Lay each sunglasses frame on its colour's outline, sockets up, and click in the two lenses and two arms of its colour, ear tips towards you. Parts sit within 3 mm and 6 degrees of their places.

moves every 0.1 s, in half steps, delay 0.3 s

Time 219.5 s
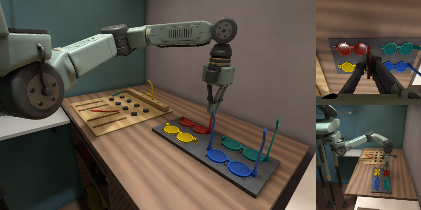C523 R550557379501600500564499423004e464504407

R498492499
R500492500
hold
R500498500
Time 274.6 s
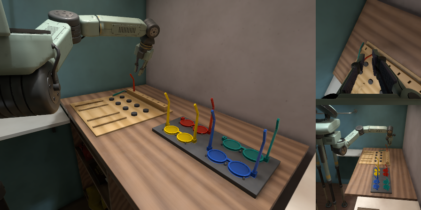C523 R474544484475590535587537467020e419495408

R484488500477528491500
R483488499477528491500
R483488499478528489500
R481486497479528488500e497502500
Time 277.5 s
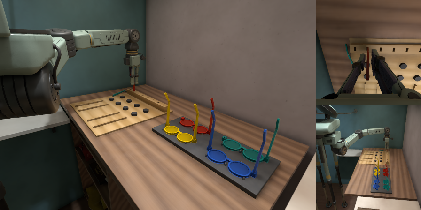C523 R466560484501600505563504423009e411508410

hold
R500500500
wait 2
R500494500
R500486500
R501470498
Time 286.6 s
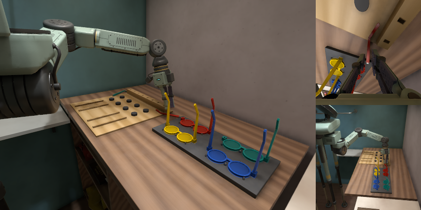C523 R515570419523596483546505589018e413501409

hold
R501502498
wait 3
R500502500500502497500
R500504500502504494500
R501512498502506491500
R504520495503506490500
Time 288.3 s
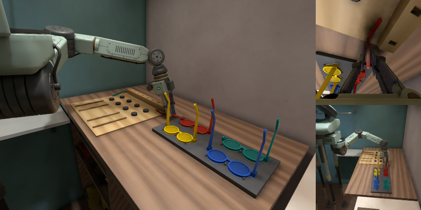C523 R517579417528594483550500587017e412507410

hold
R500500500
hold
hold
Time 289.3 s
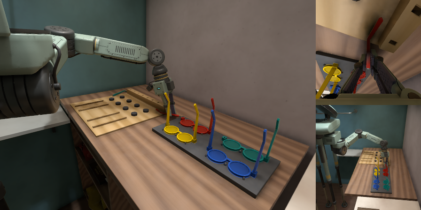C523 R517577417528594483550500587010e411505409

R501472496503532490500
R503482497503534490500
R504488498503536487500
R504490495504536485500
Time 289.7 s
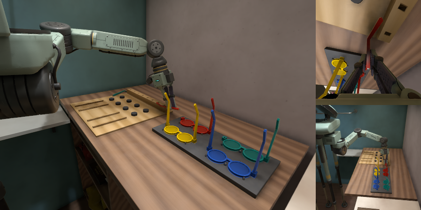C523 R516569416530594482557497582010e410504408

R504490495504534485500e493534505
R504492495506534487500
R505494497506534487500
R504494495506534487500
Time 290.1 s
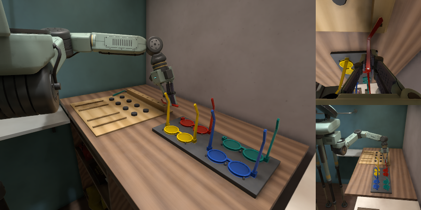C523 R517565415533591476578488562010e408510409

R503492497506534484500
R503494497507534482500
R504496498507534482500
R505494497507532485500
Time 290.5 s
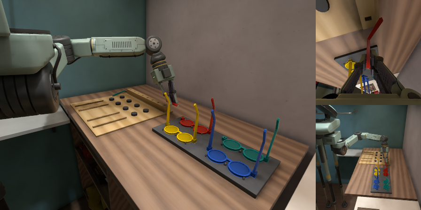C523 R518564415535589472588478543010e408514410

R505494497507532485500
R504496495507532482500
R503496497508532481500
R504496498508532481500
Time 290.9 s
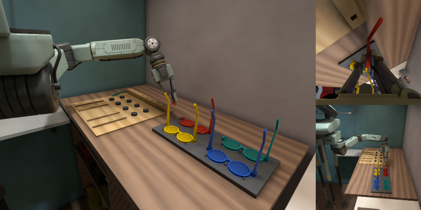C523 R519562414539586467592464516010e408521411

R504496498508532481500
R505496497508532481500
R504496495508530481500
R504496495510530479500
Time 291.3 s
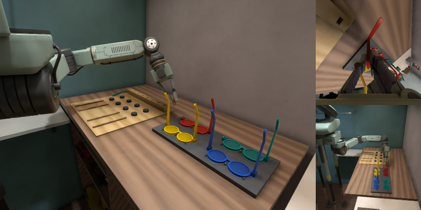C523 R519561413542583463588453494010e408526411

R504498498511530478500
R504498498510530479500
R505498497510530479500
R505496497511530478500
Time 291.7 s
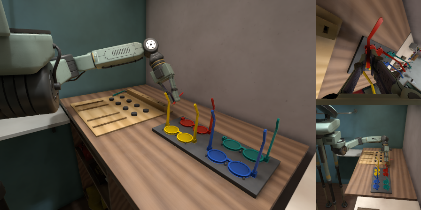C523 R520560412545579458574441469010e409533411

R503498497511528478500
R503496497511528478500
R505498497511528478500
R505498497511528478500
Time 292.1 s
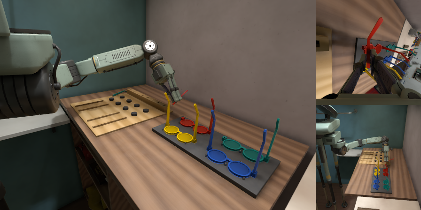C523 R521560412547575454558434452010e410537411

R504498498512528476500
R503496497514526475500
R504498495512526476500
R505498497511526475500
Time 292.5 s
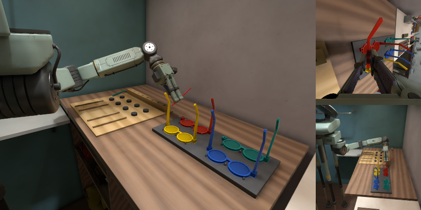C523 R522559411549571449531431435010e412544410

R504498498511526475500
R504498498514524475500
R505498497514524475500
R505498497512524473500
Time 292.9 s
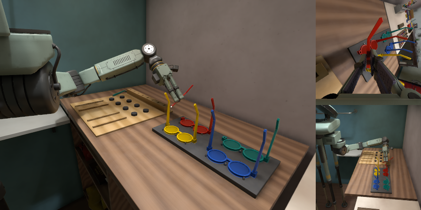C523 R523559411552566445505434425010e414549409

R503498497512524473500
R503498497515524473500
R505498497515522473500
R505498497512522473500
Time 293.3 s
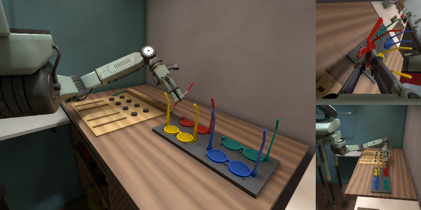C523 R524558410554562442483441421010e415553408

R504498498510516479500
R501500498507510485500
R500500500504506493500
R500500500
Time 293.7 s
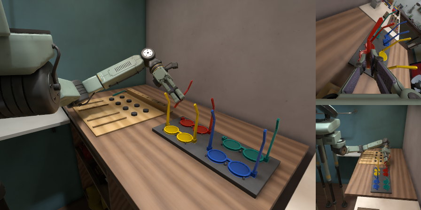C523 R525558410555557439459455421010e417557407

hold
hold
hold
Re485476505
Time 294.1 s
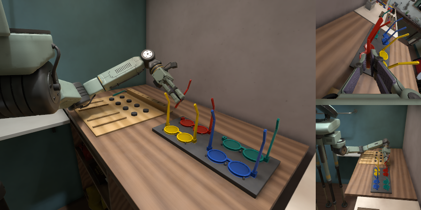C523 R525558409556555438452461422010e418559407

Re468442513
Re461422514
Re468420513
Re472422508
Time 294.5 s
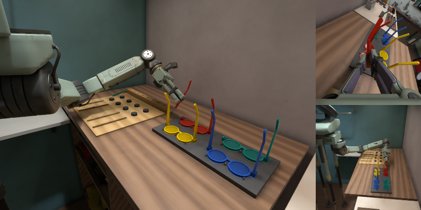C523 R525558409556555438452461422010e415553408

Re479420506
Re486418504
Re490418502
Re496416499
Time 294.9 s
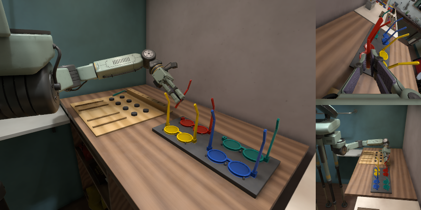C523 R525558409556555438452461422010e409536410

Re503418497
R500498500e505420494
Re509424492
Re510452495
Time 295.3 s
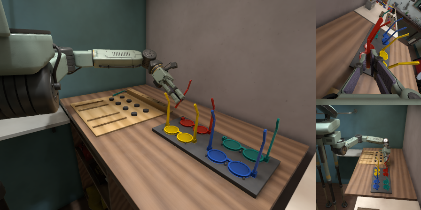C523 R525558409556555438452461422010e408523411

hold
hold
R500500500501502496500
R501500498501506490500
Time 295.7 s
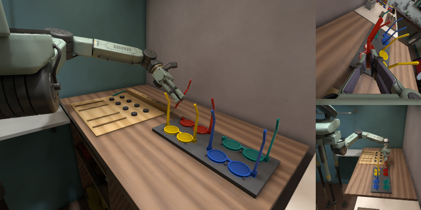C523 R525558409556555438452461422010e410509409

R505500497501510480500
R507500495503514471500
R505500494504516467500
R506500492506516465500
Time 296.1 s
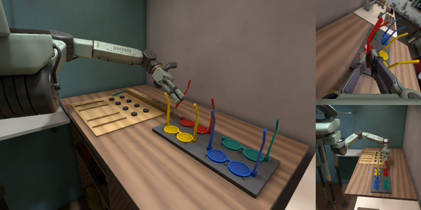C523 R525558409557551436446465424010e409513410

R508502494506514465500e496556502
R508506494504512464500e498558499
R505512494503510469500
R504518495504508474500
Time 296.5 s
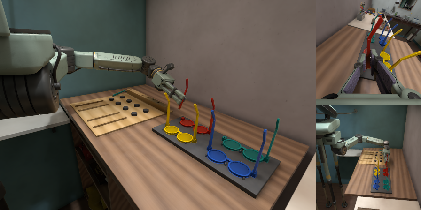C523 R527558408561539431431484430010e408525411

R503518497503504484500
R501514498
hold
R500502500
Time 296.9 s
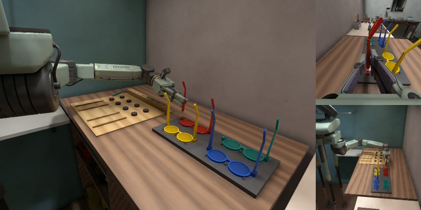C523 R528561407564528428425499434010e408536410

hold
hold
R500504500
R500510500500498500500
R500514500
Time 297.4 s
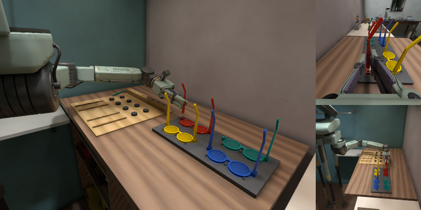C523 R528562407564528428425499434010e408537410

R500514500
R500512500
R500512500
R500512500
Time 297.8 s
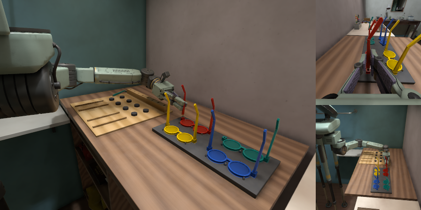C523 R528564407564528429426499433010e408538410

R500510500
R500510500
hold
hold
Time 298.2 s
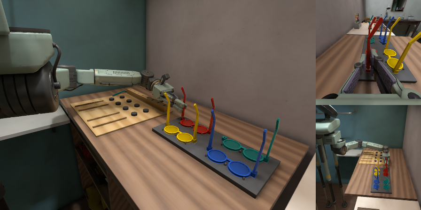C523 R528566407564528429426499433010e408539410

hold
R500512500
R501514498
R501516498502500504500
R501520498
R501522498
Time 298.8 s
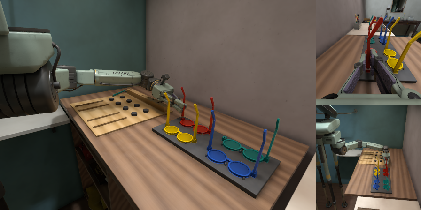C523 R528566407565527429426500433010e408540409

R502522501503500505500
hold
hold
hold
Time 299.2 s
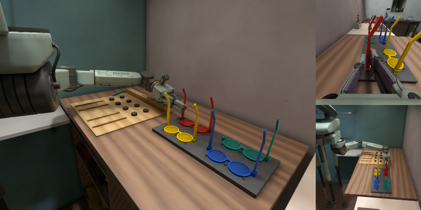C523 R528567406564528429426499433010e409540410

R499512502503500503500
R500508500
R500502500502500501500
R500498500500500500500
R499494502
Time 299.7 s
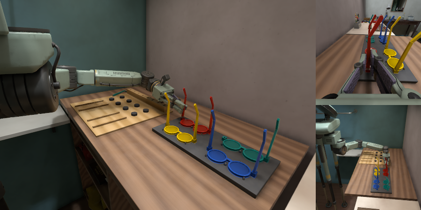C523 R528567406564528429426499433010e409540410

R500490500
R500490500
R500494500
hold
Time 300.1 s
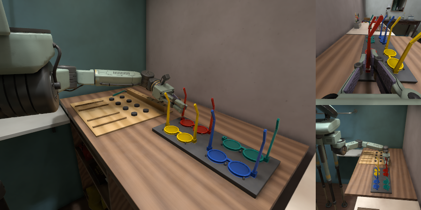C523 R528566406564528429426499433010e408539410

R500498500
hold
hold
hold
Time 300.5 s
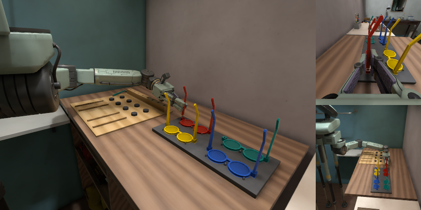C523 R528565406564528429426499433010e408539410

R500502500494504498500
R500504503488506495500
R500508503
R502506501
R501506498
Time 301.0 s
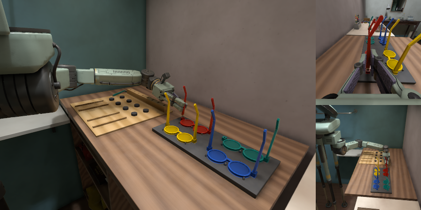C523 R528565406563526427425498434010e410541410

R500506500
R500506500
R500506500
R500506500
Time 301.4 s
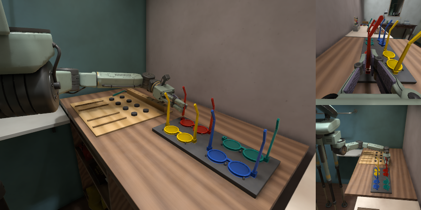C523 R528566407563523426424497435010e410543410

R500506500
hold
hold
hold
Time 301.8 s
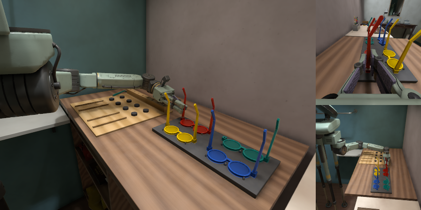C523 R528567407563523426424497435010e411543410

hold
R500504500
R500506500
R500508500
R500508500
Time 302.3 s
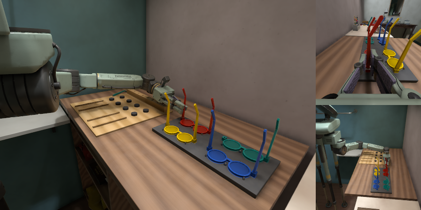C523 R528568407563523426424497435010e411543410

R501510498e505494504
R501510498502500504500e500490503
R501512498e505494504
hold
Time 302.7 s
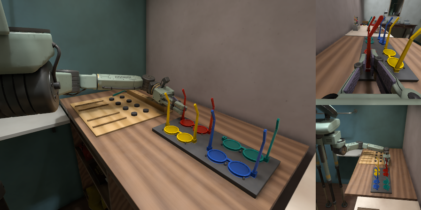C523 R528569407563522426424497435010e411544410

R501514498
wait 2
R501508498
R501502498502502501500
R500496500
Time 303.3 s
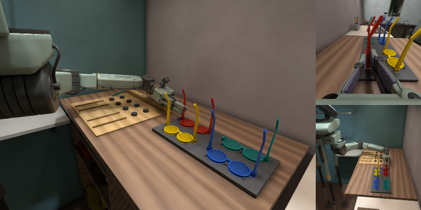C523 R528569407563523426424497435010e411543410

R500492500500500500500
R500492500
hold
hold
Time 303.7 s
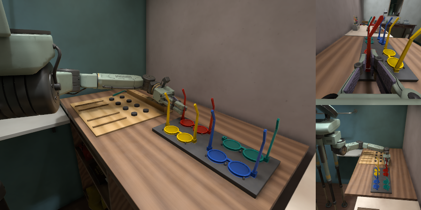C523 R528568407562523425424497435010e411543410

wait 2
R500504500
R500510500
R500510500
R500510500502500501500
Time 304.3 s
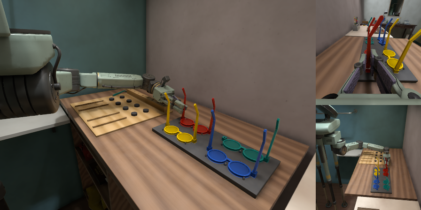C523 R528567407563523426424497435010e411543410

R500510500502500504500
R501514498
R501516498
R501518498503500505500
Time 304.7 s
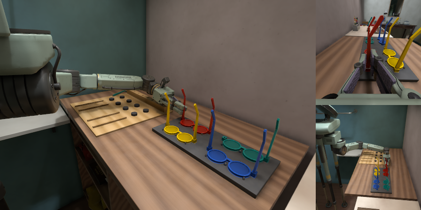C523 R528569407563522426424497435010e411544410

hold
hold
R501510498502502501500
R500502500500502500500
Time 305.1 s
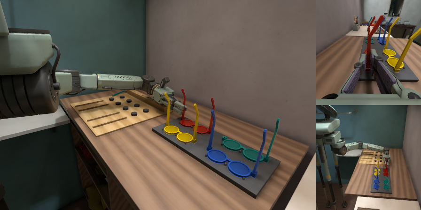C523 R528569407563523426424497435010e411543410

R500498500498500499500
R499494502497500497500
R499494502495500496500
hold
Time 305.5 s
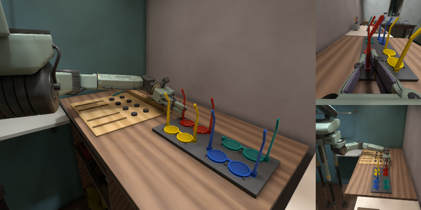C523 R528569407562522425424497435010e411544410

hold
hold
hold
R500502500502500501500
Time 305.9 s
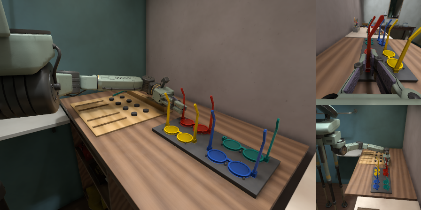C523 R528568407563520425424497435010e411545409

R500502500503500503500
R500502497
R501504498502500501510
hold
hold
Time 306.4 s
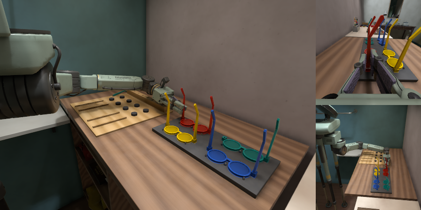C523 R528568407563522425424497435010e411544410

hold
hold
hold
R496498505
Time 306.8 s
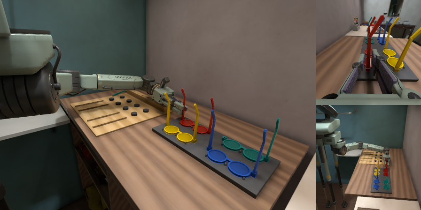C523 R528569407563522425424497435020e411544410

R489496509
R481494523
R470490535500500503500e492480501
R457490547500498516500
R448492555498494527500
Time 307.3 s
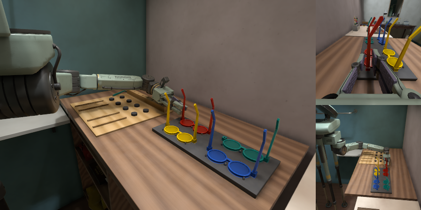C523 R526568408563522425424497435020e410544409

R446494557497492534500
R452494554499492536500
R456496549499490536500
R456498549499488538500e505440504
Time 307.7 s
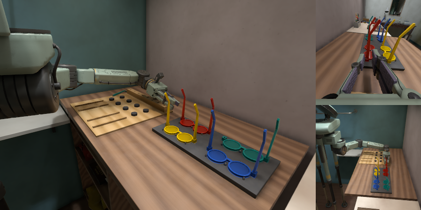C523 R517566419561530427427486433020e408535410

R457498545497488537500e506442502
R458496543499488536500e507446501
R457498545501486535500
R458500546501484535500
